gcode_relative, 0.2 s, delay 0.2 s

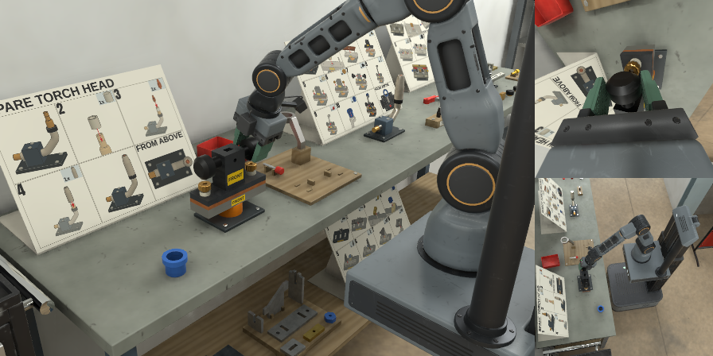R 506 102 141, 37 -2 -93, -93 0 -37, 49. Base. Camera -271 879 616, 61 -65 -45, -73 -69 1

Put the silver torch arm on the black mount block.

G91 G1 X-2.0 Y0.1 Z4.4 A0.0 B0.0 C0.0 S57.0
